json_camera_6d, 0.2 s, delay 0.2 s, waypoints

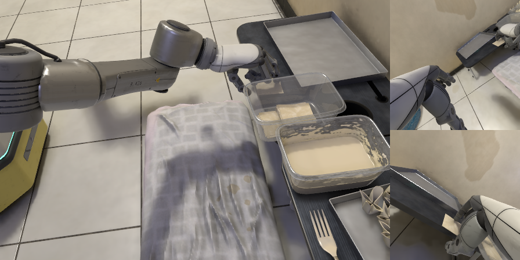R 152 -107 769, 51 58 63, 86 -33 -39, 35, tips 13 16 134, 16 86 136, 7 47 80, -11 43 71. L -142 -436 872, 8 67 74, -99 13 -2, 104, tips 9 10 133, 25 -112 135, 6 -113 135, -11 -113 131. Camera 750, -8 -67 -74
{"right": {"position": [0.152, -0.107, 0.769], "rotation": [0.013, -0.741, 0.671, 0.860, -0.335, -0.386], "gripper": 0.035, "thumb": [0.013, 0.016, 0.134], "index": [0.016, 0.086, 0.136], "middle": [0.007, 0.047, 0.080], "ring": [-0.011, 0.043, 0.071]}, "left": {"position": [-0.142, -0.436, 0.872], "rotation": [0.110, 0.732, -0.672, -0.991, 0.135, -0.016], "gripper": 0.104, "thumb": [0.009, 0.010, 0.133], "index": [0.025, -0.112, 0.135], "middle": [0.006, -0.113, 0.135], "ring": [-0.011, -0.113, 0.131]}}

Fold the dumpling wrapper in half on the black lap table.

{"right": {"position": [0.151, -0.102, 0.773], "rotation": [0.013, -0.742, 0.670, 0.859, -0.335, -0.388], "gripper": 0.031, "thumb": [0.013, 0.020, 0.134], "index": [0.016, 0.083, 0.135], "middle": [0.007, 0.047, 0.079], "ring": [-0.011, 0.044, 0.071]}, "left": {"position": [-0.142, -0.436, 0.873], "rotation": [0.110, 0.733, -0.672, -0.991, 0.135, -0.015], "gripper": 0.104, "thumb": [0.009, 0.010, 0.133], "index": [0.025, -0.112, 0.135], "middle": [0.006, -0.113, 0.135], "ring": [-0.011, -0.113, 0.131]}}
